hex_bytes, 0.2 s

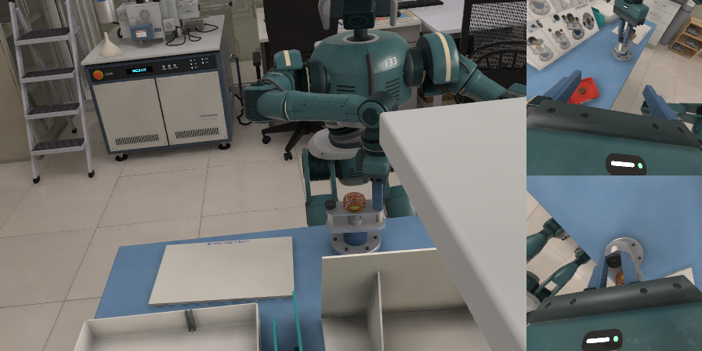R 187 604 942, 1 100 1, -34 2 -94, 24. L 466 514 1040, -81 46 -37, -39 4 92, 110. Camera 719, -5 48 87, 99 10 0

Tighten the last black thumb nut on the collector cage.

8008008007FB813DA6CFE800800800800800800000
